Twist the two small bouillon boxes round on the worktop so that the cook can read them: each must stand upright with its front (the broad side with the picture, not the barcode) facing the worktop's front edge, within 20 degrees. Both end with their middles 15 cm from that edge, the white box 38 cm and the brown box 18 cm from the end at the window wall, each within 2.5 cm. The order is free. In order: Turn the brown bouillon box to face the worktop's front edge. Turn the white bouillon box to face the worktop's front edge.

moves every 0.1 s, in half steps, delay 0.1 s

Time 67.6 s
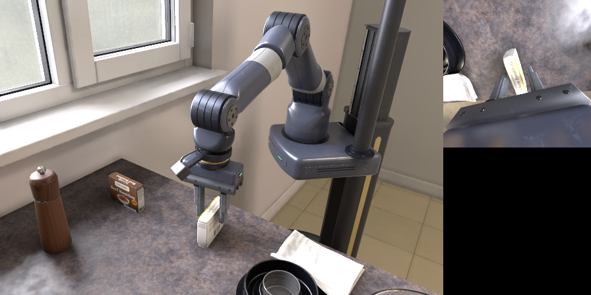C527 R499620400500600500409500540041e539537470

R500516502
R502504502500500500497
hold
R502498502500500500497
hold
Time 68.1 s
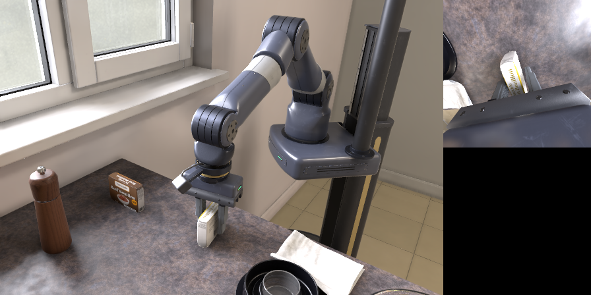C527 R500626400500600500408500540035e539538469

R500498502500500500497
hold
R500498502500500500497
hold
R502498502500500500497
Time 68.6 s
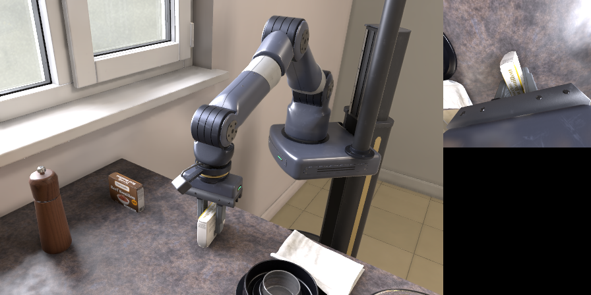C527 R499626400500600500408500540026e538539469

hold
R502498502500500500497
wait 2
R500490502500504500496
R500482502500508500509
R498480500498522500500
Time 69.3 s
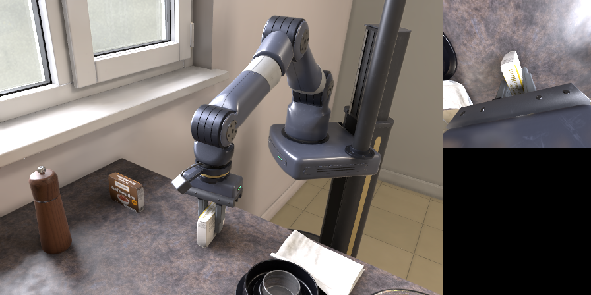C527 R500625400500600500409500541023e538539469

R494482500500540500500
R490486498500556500500
R490494496500568500500
R488496496500580500500
R488496496500588502500
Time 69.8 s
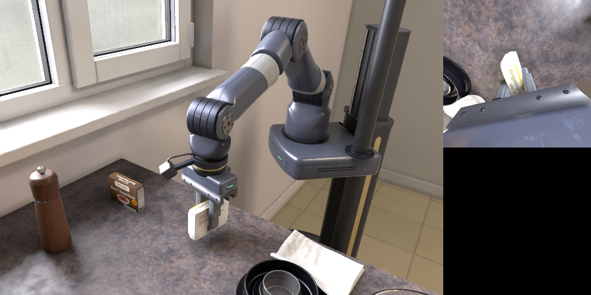C527 R497622399500600500434500575023e538540469

R486498493500592502500
R486498493500590500500
R486498495500588500500
R490498496500582500500
R492502496500570502500
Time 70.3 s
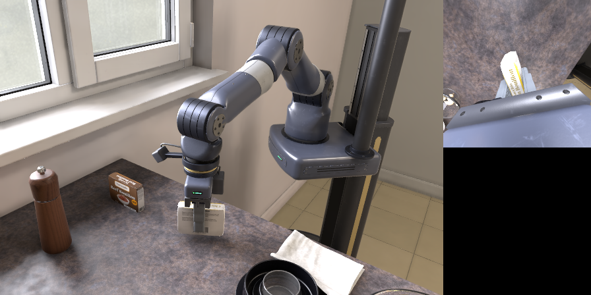C527 R493622396500600500513500599023e535544467

R492506498500554502500
R496512500500536500500
R498514500498520500500
R500512502498510500500
R500508502
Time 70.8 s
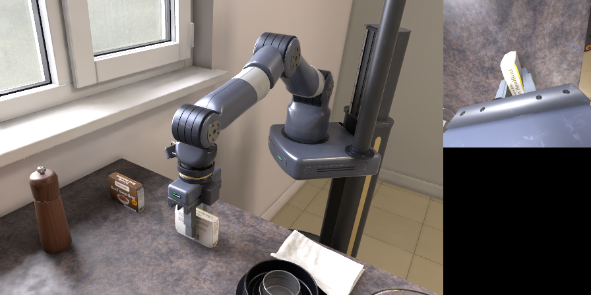C527 R491624395500600500555500583023e534548466

hold
hold
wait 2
R502500502502500500523
hold
hold
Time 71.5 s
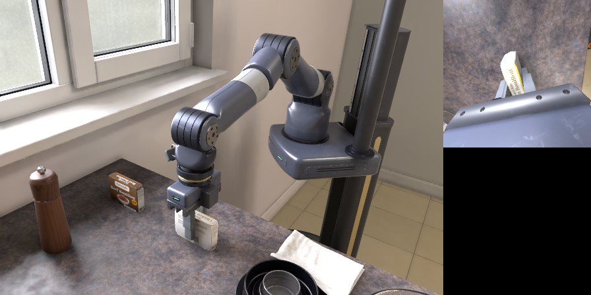C527 R491626395500600500557500582024e534549466

hold
hold
hold
R502488502
R502472502
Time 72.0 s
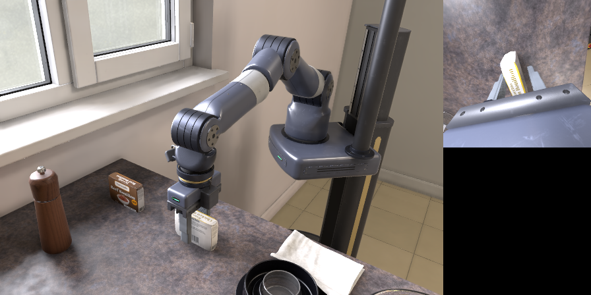C527 R491626395500600501557499582046e534549466

R502450502498500500540
R502430504500500500540
R502414504500500500540
R502414502500500500540
R502424502500500500540
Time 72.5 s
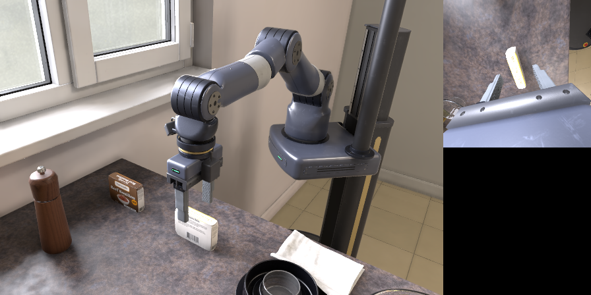C527 R491609395500600500557500582071e535545467

R502444504500500500534
R502464504
hold
hold
hold
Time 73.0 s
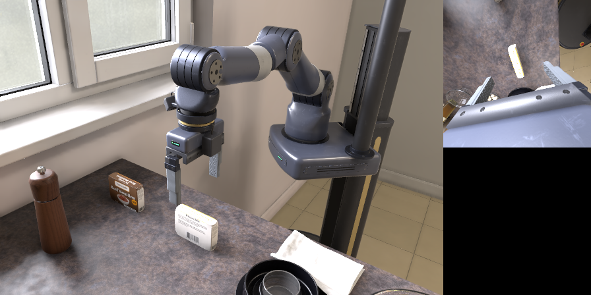C527 R491598395500600500557500582110e535544468

hold
hold
hold
hold
hold
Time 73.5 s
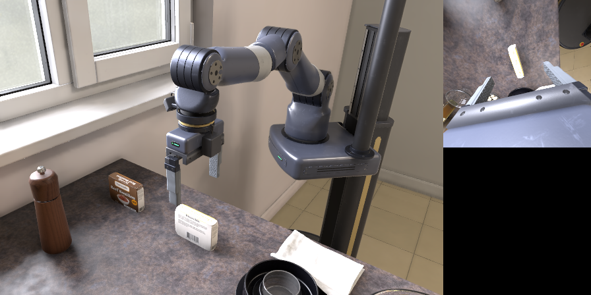C527 R491598395500600500557500582110e535544468

hold
hold
hold
hold
hold
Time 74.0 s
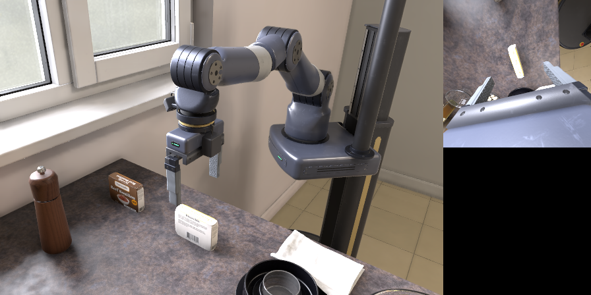C527 R491598395500600500557500582110e535544468

done
